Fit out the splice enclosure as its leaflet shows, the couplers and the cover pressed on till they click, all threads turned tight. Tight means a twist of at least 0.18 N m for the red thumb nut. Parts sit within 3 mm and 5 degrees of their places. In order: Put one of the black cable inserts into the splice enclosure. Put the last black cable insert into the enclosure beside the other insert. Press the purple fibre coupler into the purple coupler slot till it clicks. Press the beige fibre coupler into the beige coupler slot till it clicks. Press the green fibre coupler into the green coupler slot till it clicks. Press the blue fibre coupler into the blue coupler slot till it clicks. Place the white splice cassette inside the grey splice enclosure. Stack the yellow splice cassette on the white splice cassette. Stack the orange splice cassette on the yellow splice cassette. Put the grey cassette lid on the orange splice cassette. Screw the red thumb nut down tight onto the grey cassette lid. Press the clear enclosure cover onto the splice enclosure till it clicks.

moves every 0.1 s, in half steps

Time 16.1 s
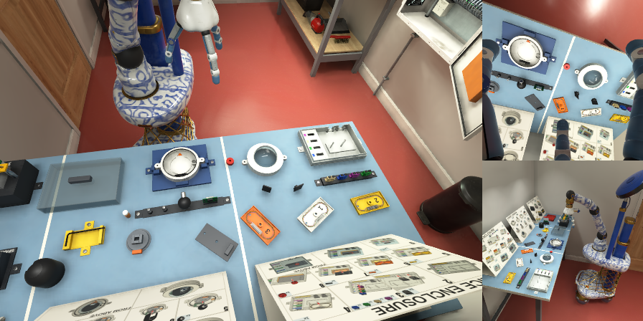C557 R480596382500600499600500499142t500418647i571541647m429541647e427573429

hold
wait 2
Re492484506
Re489474509
Re486468511
R500502500e488468510
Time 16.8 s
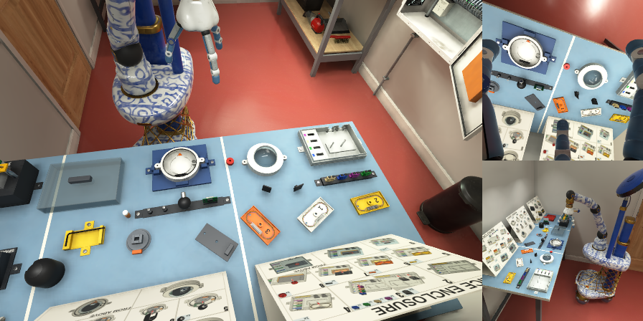C557 R480596382500600499600500499142t500418647i571541647m429541647e426568431

Re486462511
R498500501e486458511
Re486456511
Re487454513
Re489452512
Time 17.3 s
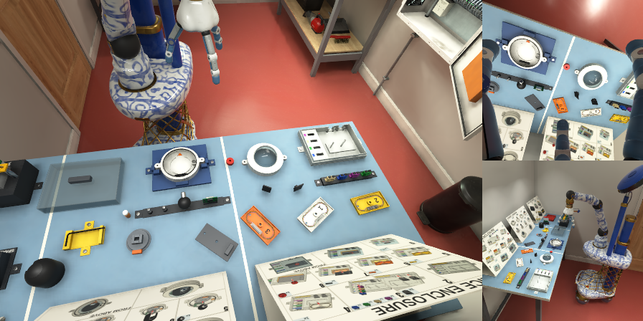C557 R480596382500600500600500499142t500418647i571541647m429541647e422558434

Re489452509
Re491452508
Re494452508
Re494452508
Re494454505
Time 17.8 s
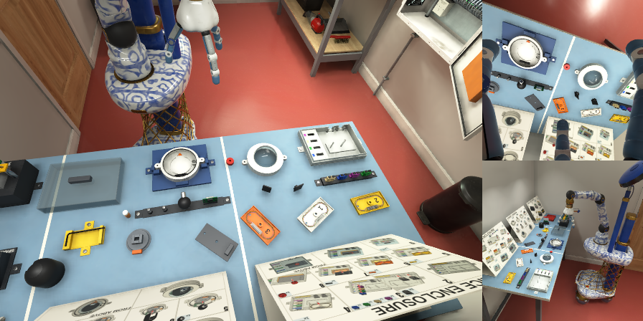C557 R480596382500600499600500499142t500418647i571541647m429541647e420545435

Re495454504
Re497454503
Re497454503
Re498456501
Re498458501
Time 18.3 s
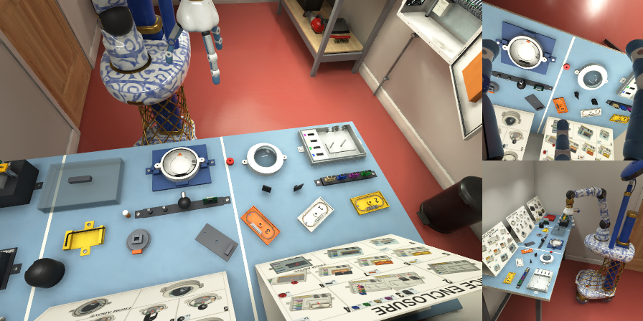C557 R480596382500600500600500499142t500418647i571541647m429541647e420533436

Re499464498
R498498501e499470498
Re500476500
Re500480500
hold
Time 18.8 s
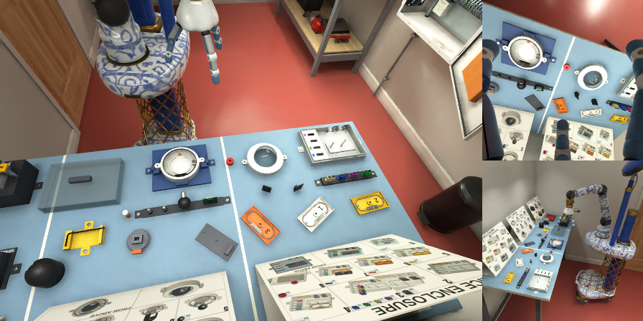C557 R480596382500600499600500499142t500418647i571541647m429541647e420526436

Re500490500
R500498500
hold
hold
hold
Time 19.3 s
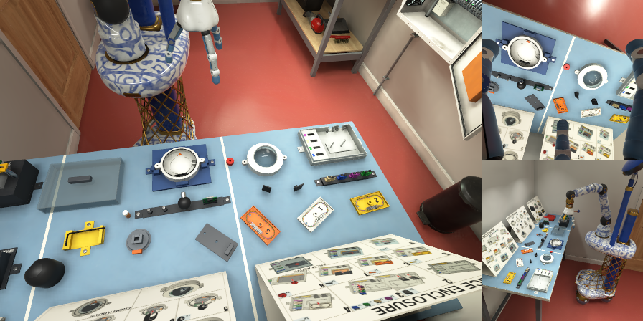C557 R480596382500600499600500499142t500418647i571541647m429541647e420525436

R480500483500494500500t500504500i497498500m503498500
R459504463500484500500t500509500i492495500m508495500
R436514441500472500500t500511500i490494500m510494500
R424526428500464500500t500510500i491495500m509495500
R418544423500458500500t500507500i491495500m509495500
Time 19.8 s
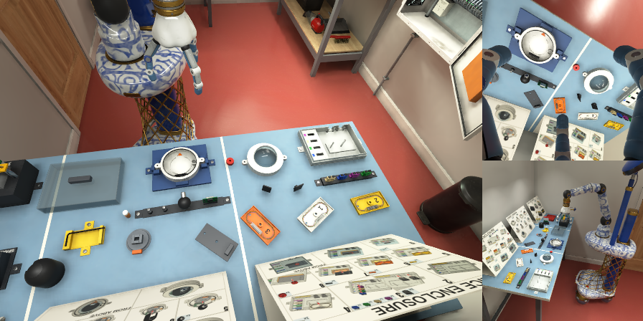C557 R467600369500600500598500521120t500432647i559534647m441534647e417525432

R418560423500454500500t500506500i491495500m509495500
R425574432500452500500t500505500i491495500m509495500
R433584438500452500500t500506500i491495500m509495500
R444598448498452501500t500507500i491495500m509495500
R453606456497454500500t500508500i490495500m510495500
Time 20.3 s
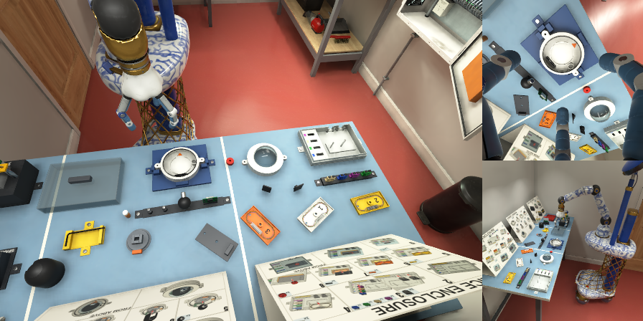C557 R449622352500600501580500560092t500442647i545526647m455526647e413530420

R466610468499460498500t500508500i490494500m510494500
R475608479499466498500t500508500i490494500m510494500
R488588489498476501500t500508500i490494500m510494500
R495562497t500509500i489494500m511494500
R500532500t500512499i489494499m511493499
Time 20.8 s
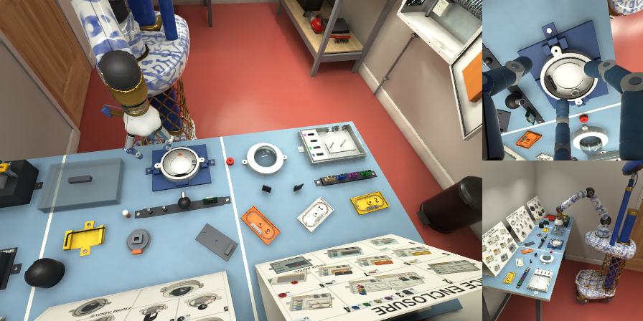C557 R444645348500600501565500576059t500455647i530517647m470517647e413537408

R501512502499500498500t500512499i489493499m511493499
R501500502t500512500i491494500m507496500
Rt500512500i496497500m504498500
Rt500512500i497498500m504498500
Rt500504499i493496498m507496498
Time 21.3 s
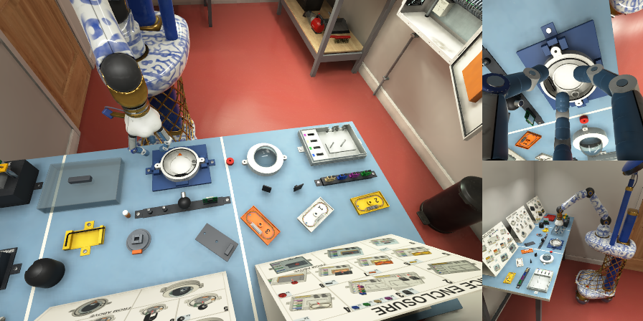C557 R444646348500600500565500576031t500475646i520511647m480511647e413538408

Rt500518492i473485485m527485485
Rt500504500i500501500m500500501 B500501500
Rt500511496i490494494m511494494 B501505500
Rt500495504i512508506m489507506 B502512500
Rt500495503 B503519500
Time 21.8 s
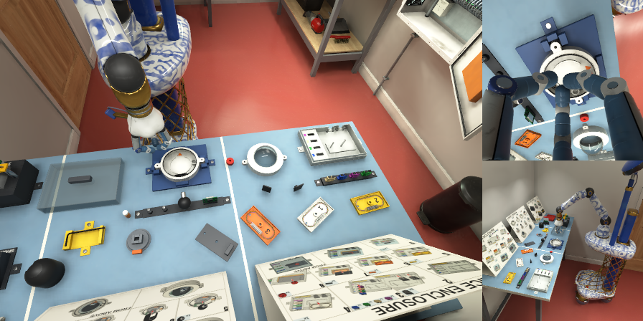C557 R447645347501600500565500576012t500483645i511506644m489506644e415538407

B504526499
Rm495503501 B506532499
B507538499
B507543500
B507548499
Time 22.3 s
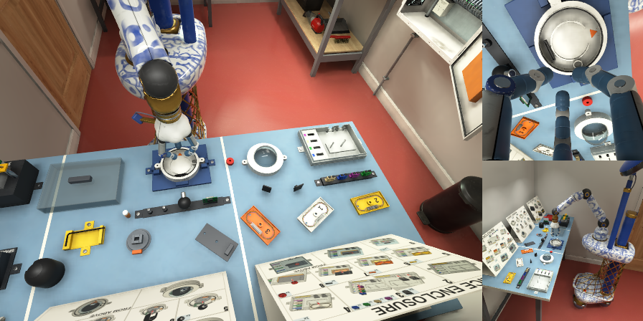C557 R466645344500600500565500576027t500479647i519511647m481511646e432538404

B508552499
B509555499
B510557500
B510559499
B510560499
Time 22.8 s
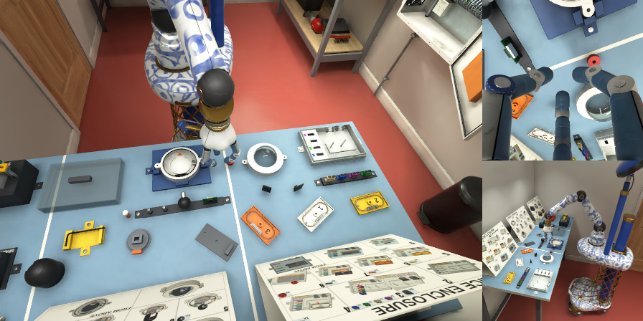C557 R495646339500600500566500575027t500479647i519511647m481511646e461538399

B510560499
B510560499
B510558499
B509556499
B509552499
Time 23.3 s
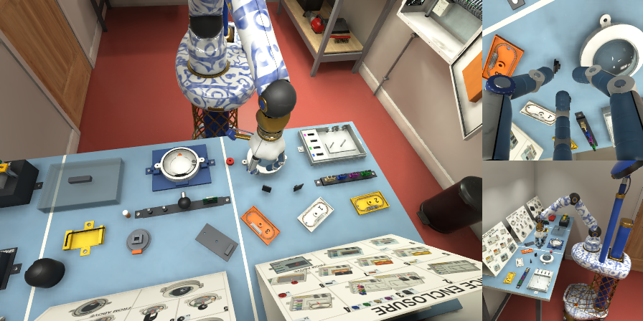C557 R525646333500600500566500575027t500479647i519511647m481511646e491538394

B508548499
B507544499
B506539499
B506533500
B505527500
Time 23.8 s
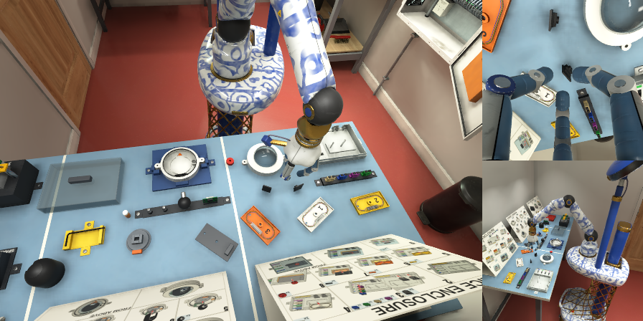C557 R546645330500600500566500575027t500479647i519511647m481511646e513538390

B503521500
B502513500
B501506500
hold
hold
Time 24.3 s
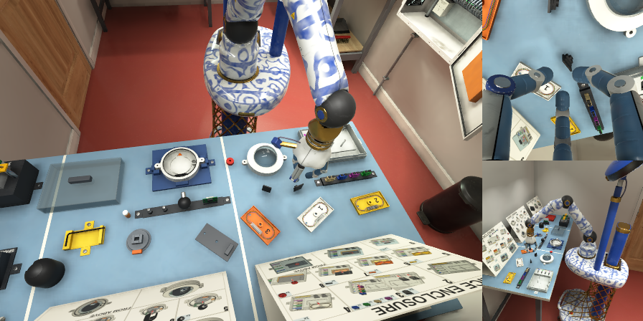C557 R550645329500600500566500575027t500479647i519511647m481511646e519538389

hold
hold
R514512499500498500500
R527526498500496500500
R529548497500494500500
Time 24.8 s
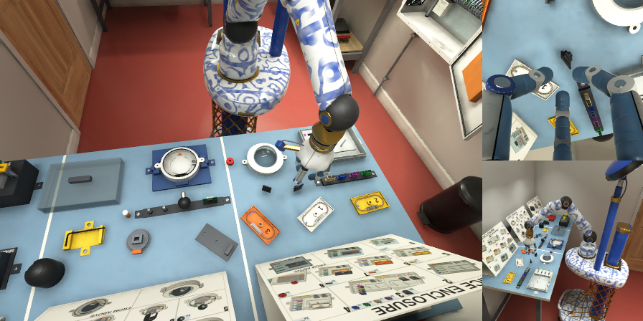C557 R554649329500600500565500576027t500479647i519511647m481511646e521539387

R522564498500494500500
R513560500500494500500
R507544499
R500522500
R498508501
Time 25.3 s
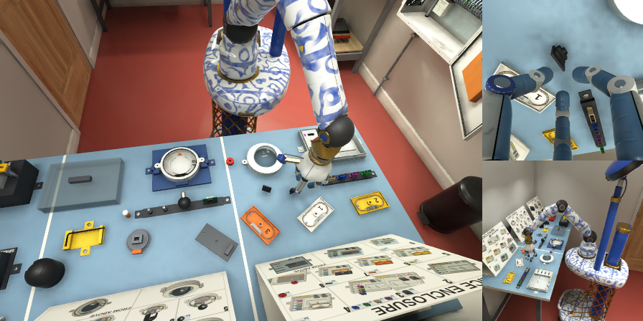C557 R556661328500600501562500578027t500479647i519511647m481511646e524546381

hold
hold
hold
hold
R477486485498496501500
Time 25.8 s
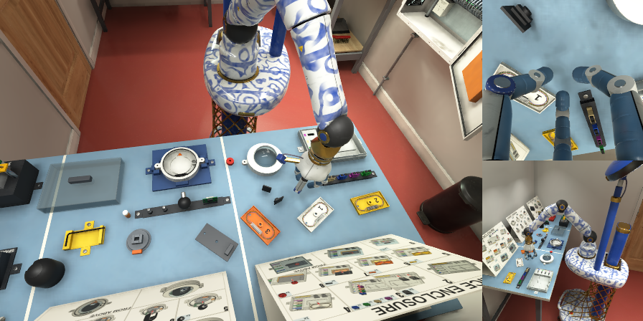C557 R556661328500600500562500578027t500479647i519511647m481511646e524546381

R454478473498492501500
R445492468499490498500
R451514473500490500500
R470516483500494500500
hold
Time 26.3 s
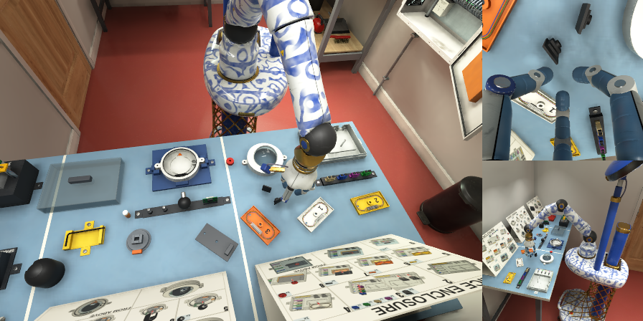C557 R545661322500600500556500583027t500479647i519511647m481511646e518547379

R498500501
hold
R499498498
R488490492500496500500
R476484484500492500500
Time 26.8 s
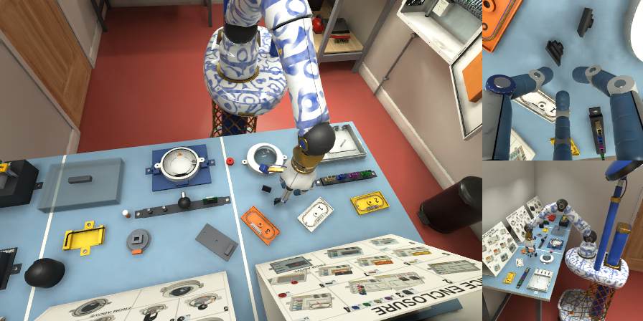C557 R544659321500600500555500584027t500479647i519511647m481511646e517547379

R472496482500490500500
R474512485500492500500
R485512491
R493504495500498500500
hold
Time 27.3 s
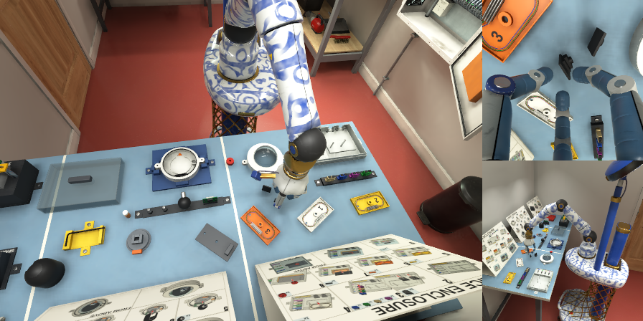C557 R539661318500600500550500586027t500479647i519511647m481511646e514548377

hold
R500514503
R500528503
R501532502500502500500
R500524500t500503500i497498500m502499500
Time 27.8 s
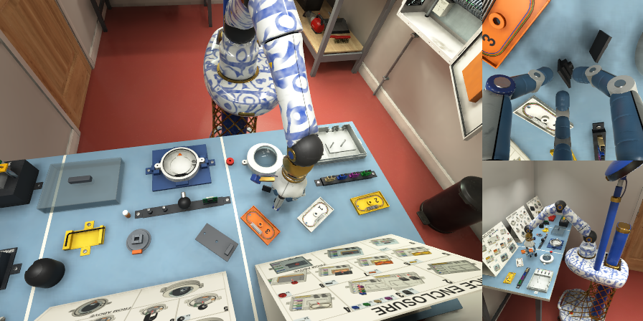C557 R539666318500600500551500586027t500479647i519511647m481511646e514550376

R500514500t500505500i495497500m504498500
R500506500t500505500m504498500
Rt500505500i495497500m504498500
Rt500505500i495497500m504497500
Rt500505500i495497500m504497500
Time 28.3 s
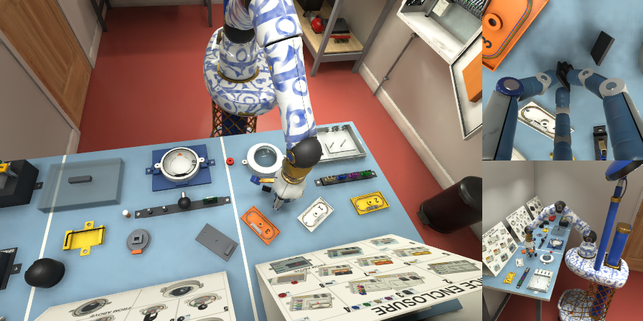C557 R539667318500600500551500586011t500487647i511507647m487507647e515551375

Rt500505500i495497499m504497500
Rt500505500i499499499m505498500
Rt500500499m505498500
Rt500499499m506497499
Rm506497499
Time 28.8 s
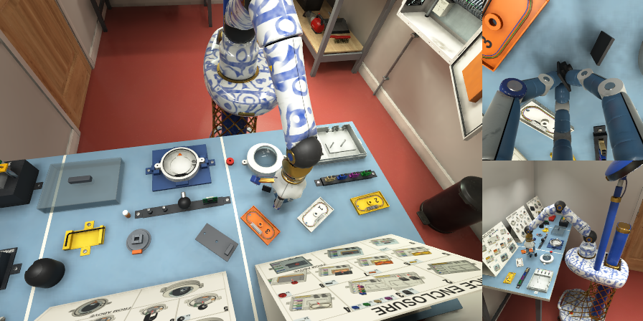C557 R539667318500600500551500586005t500489646i511506647m492504647e515551375

Rt500504499i495497497m505498497
Rt500507497i491495495m507497495
Rt500506498i492496496
Rt500505498i492496496
Rt500506497i491495495m507496495
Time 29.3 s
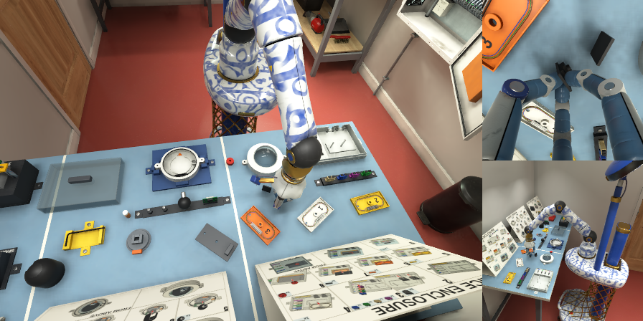C557 R539667318500600500551500586002t500492646i510506646m494503646e515551375

Rt500507497i490494495m508496495
Rt500507496i489494494m509495494
Rt500508496i488493493m510495494
Ri487493493m512494493
R500496500t500509495i486492492m513493492
R505474506t500510495i485491491m513493491
R513448515503502500500t500511494i484491490m514492490
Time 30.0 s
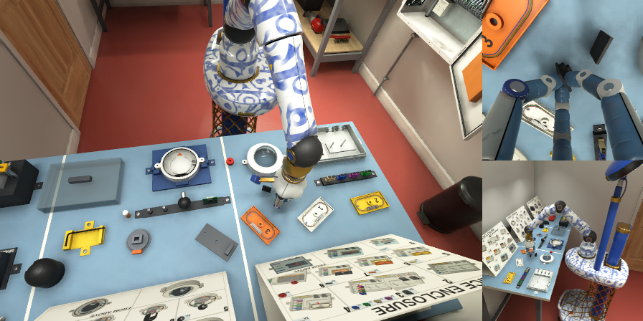C557 R540665318500600500551500586000t500493646i509505646m494503646e514550376

R536432540503506500500
R560430567504510502500
R578442588507512502500
R585460596507512502500
R588478601508514501500
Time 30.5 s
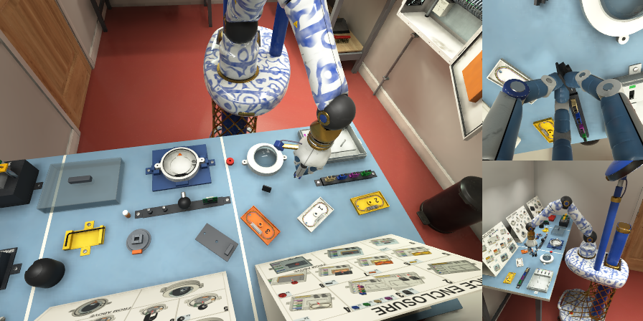C557 R555650336499600503558498581000t500493646i508505646m494502645e520538389

R590488602508514501500e547480541
R590496602507514502500
R590498602507512502500
R588500601507512502500m515493490
R590500602508514501500
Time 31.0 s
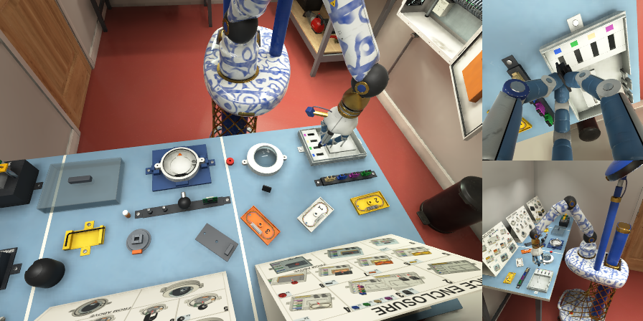C557 R579648363498600509568495573000t500493646i508505646m494502645e532535399

R591500601507514502500
R588500601507512502500
R586508598507510502500
R581518591506510501500
R560530567
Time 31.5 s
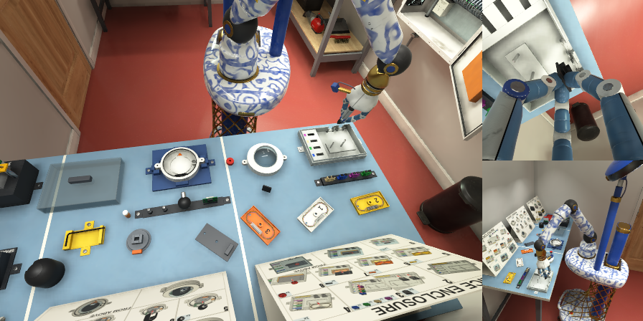C557 R602650389497599514576493565000t500493646i508505646m494502645e545537405

R536534540
R514524517502500499500
hold
hold
hold
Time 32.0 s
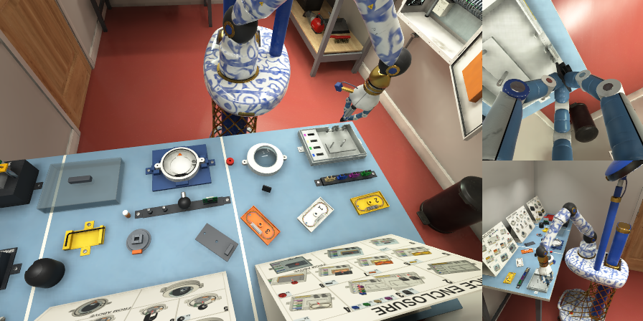C557 R607655394498599515576492565000t500493646i508505646m494502645e550540405

hold
R500500500
R502500499
R505502496497500500500
R505504496
R502508499
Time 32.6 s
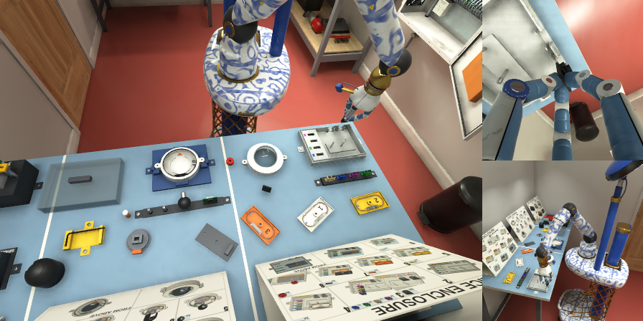C557 R607656394498599514576492565000t500493646i508505646m494502645e550540405

R500510500
R500512500
R500512500
R500512500
R500510500
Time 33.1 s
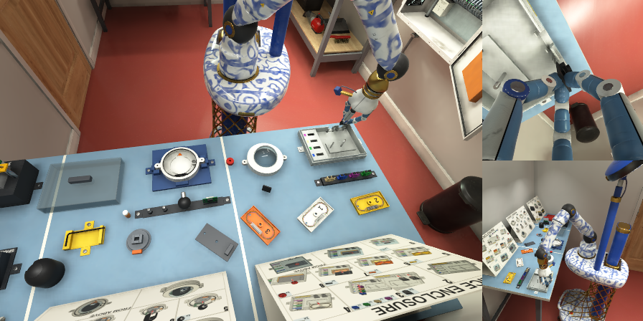C557 R607659394498599514576492565000t500493646i508505646m494502645e552542404

R500510500
R498512501
R498512501
R500512500
R500510500
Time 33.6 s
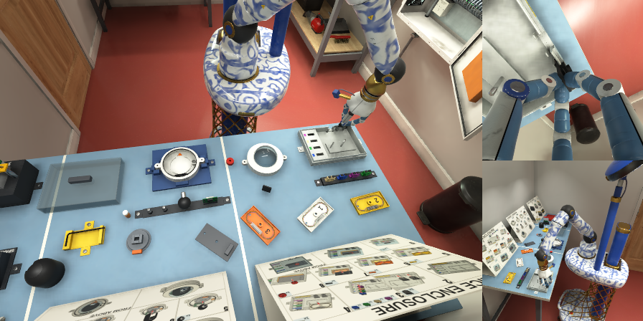C557 R607662394498599514576492565000t500493646i508505646m494502645e553544403

R500510500
R500510500
R500512500
R500512500
R500512500
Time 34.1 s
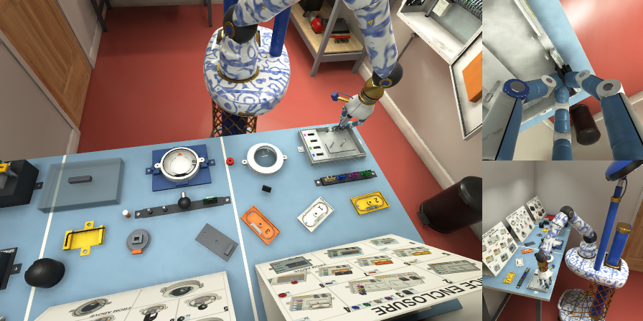C557 R607665394498599514576492565000t500493646i508505646m494502645e554545402

R500508500
R500500500
hold
R500500500
hold
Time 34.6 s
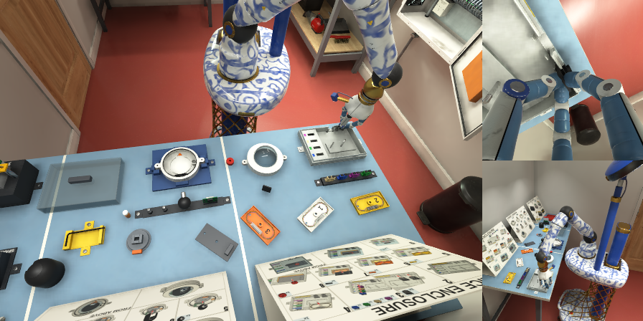C557 R607665394498599514576492565000t500492646i508505646m494502645e554545402

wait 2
Rt500509495i488493493m512494493
R500502500t500503498i495497497m505498497
Rt500499500i501500500m499500500
Rt500499500i501501500m499501500
Rt500499500i501501500m498501500
Rt500498500m498501500
Rt500495500i504502500m495503500
Rt500489500i509505500m490507501
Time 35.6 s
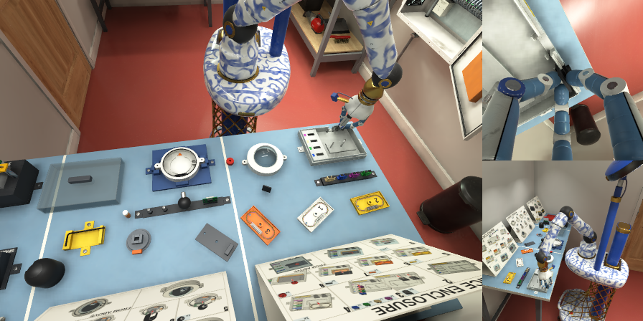C557 R607666394498599514576492565009t500488646i513507646m490504645e554545402

Rt500487500i509505500m488508501
Rt500493500i504502500m492506501
R499496498t500498501m497503501
R495476497m500500501
R485454489497504500500
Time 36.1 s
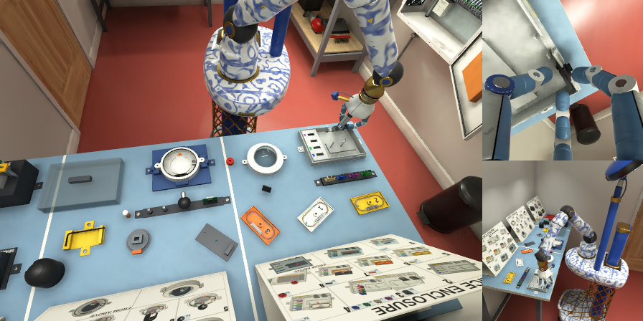C557 R607664393498599514576492565027t500478647i518511646m481511647e553544402

R458442465496510501500i500500501
R429446439497514503500
R408464420497516503500
R399484412494518502500
R395494410494520502500
